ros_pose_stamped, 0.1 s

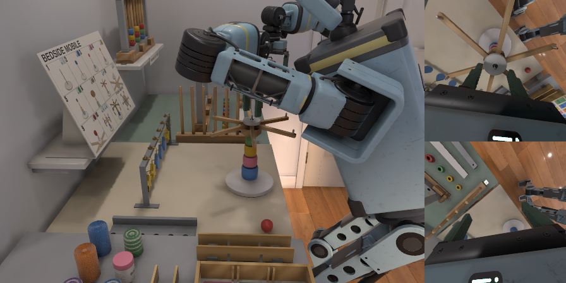R 404 -298 322, 0 0 -100, -100 3 0, 110. L 349 42 279, -1 0 -100, -81 59 1, 55. Base. Camera 6 1000 653, 41 -80 -43, -89 -45 -1
right_pose: {position: {x: 0.4042, y: -0.2975, z: 0.3224}, orientation: {x: -0.696, y: 0.718, z: -0.001, w: 0.002}}
right_gripper: {position: 0.1100}
left_pose: {position: {x: 0.3494, y: 0.0417, z: 0.2787}, orientation: {x: 0.455, y: -0.890, z: -0.004, w: 0.003}}
left_gripper: {position: 0.0553}
base: {forward: 0.0000, left: 0.0000, turn_left: 0.000}

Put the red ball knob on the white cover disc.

right_pose: {position: {x: 0.4041, y: -0.2975, z: 0.3224}, orientation: {x: -0.696, y: 0.718, z: -0.001, w: 0.001}}
left_pose: {position: {x: 0.3494, y: 0.0417, z: 0.3067}, orientation: {x: 0.455, y: -0.890, z: -0.005, w: 0.003}}
left_gripper: {position: 0.0550}
base: {forward: -0.0003, left: 0.0000, turn_left: 0.000}
